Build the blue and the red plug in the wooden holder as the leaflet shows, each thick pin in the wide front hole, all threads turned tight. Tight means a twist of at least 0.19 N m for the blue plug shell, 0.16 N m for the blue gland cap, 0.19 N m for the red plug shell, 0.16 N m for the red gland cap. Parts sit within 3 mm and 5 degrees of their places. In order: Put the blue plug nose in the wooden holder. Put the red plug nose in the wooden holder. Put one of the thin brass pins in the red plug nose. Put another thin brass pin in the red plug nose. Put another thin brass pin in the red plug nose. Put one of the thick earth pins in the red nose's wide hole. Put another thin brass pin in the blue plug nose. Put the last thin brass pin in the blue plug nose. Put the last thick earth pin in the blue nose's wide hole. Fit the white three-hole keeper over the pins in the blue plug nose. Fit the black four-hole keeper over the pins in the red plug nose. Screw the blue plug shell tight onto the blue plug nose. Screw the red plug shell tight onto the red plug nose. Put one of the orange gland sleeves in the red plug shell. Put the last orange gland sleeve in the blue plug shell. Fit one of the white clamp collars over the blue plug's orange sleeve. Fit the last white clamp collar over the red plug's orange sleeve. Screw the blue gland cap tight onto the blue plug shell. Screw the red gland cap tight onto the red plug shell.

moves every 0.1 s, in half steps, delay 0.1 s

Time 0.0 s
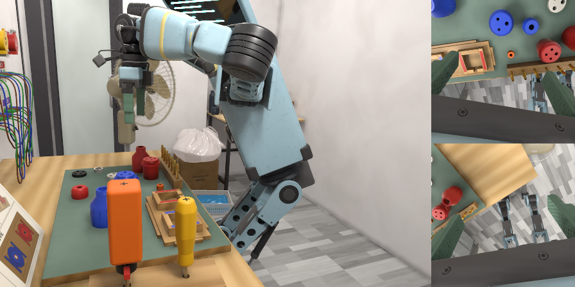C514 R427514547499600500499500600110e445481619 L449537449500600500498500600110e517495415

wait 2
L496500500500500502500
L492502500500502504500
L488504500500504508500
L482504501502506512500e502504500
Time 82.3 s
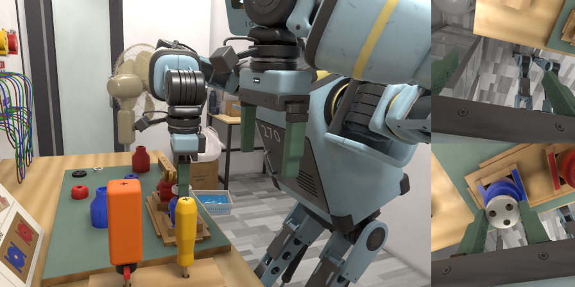C514 R484567405499600500480499598042e466499478 L520534359500600500462500593110e583507323

R500524498
R500516500
hold
hold
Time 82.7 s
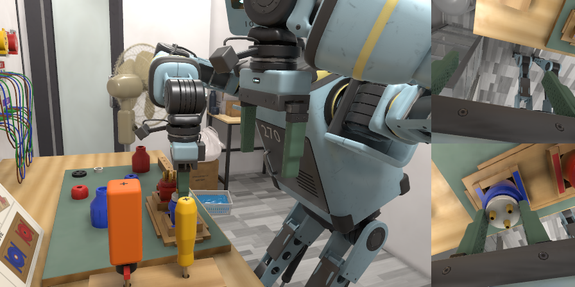C514 R484571405499600500480500598042e466502478 L520534359500600500462500593110e583507323

R500502500500500500512
hold
hold
hold
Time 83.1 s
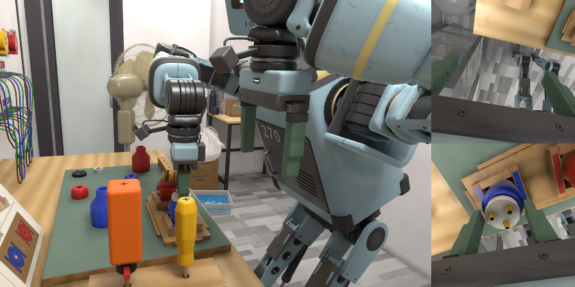C514 R484571405499600500480500598054e466502478 L520534359500600500462500593110e583507323

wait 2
R498478500500500500508
R494456504
R471442523500498500500
R444440546500496500500
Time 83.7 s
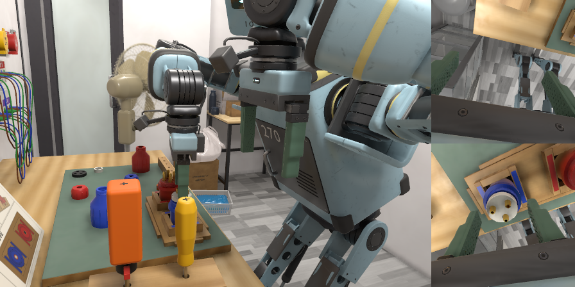C514 R483565406499600500479500598062e466499479 L520534359500600500462500593110e583507323

R423456563500496500500e471474573
R409476574500496498500e467488583
R405494578500496498500e468502587
R405506580502494500500e471514581
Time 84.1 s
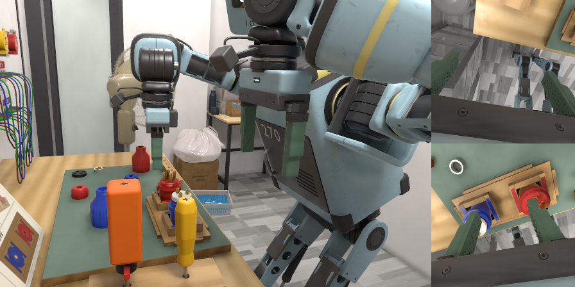C514 R465557420500600500477500597062e460495494 L520534359500600500462500593110e583506323

R405512580502494502500e477516575
R405518578500494500500e481518575
R407518576500494500500e487516569
R407524576500494500500e491520562
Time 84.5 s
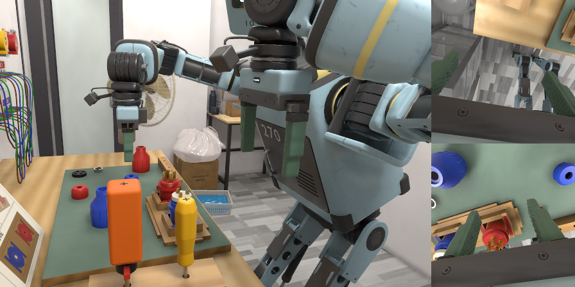C514 R444559438500600500472500596062e454498512 L520533359500600500462500593110e583506323

R409530576500494500500
R407530576500494502500
R409534576502496502500
R409536576502496500500
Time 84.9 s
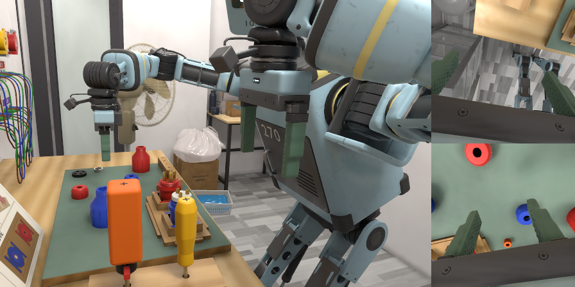C514 R424566455500600500468500595062e452503525 L520534359500600500462500593110e583506323

R409542576500494500500
R411544572
R419548567500496502500e496528506
R428550559e498526498
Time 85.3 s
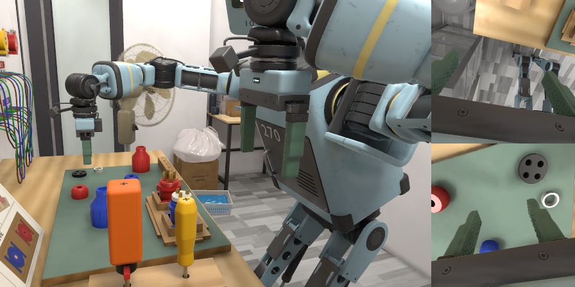C514 R404575471501600500465500593062e452511531 L520533359500600500462500593110e583506323

R450546540500498500500
R473538523500498500500
R490520508
hold
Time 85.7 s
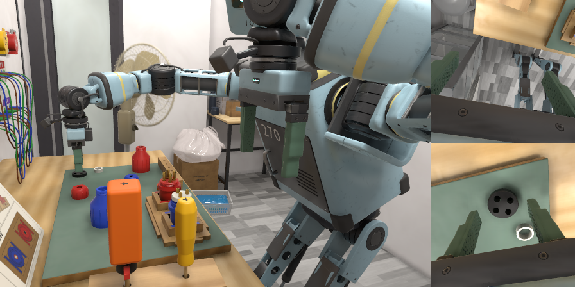C514 R395585479501600500463500593062e451516530 L520534359500600500462500593110e583506323

R500500498
hold
hold
R500510498
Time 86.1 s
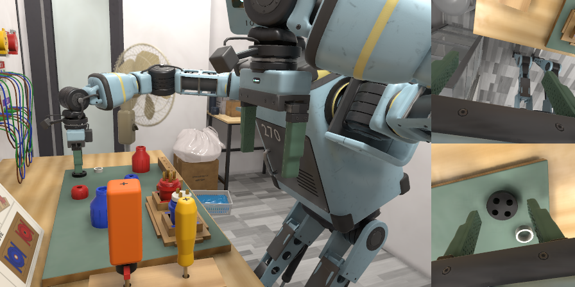C514 R395585479500600500463500593062e451517530 L520534359500600500462500593110e583506323

R502522498
R500526498
R500520498
R500512500
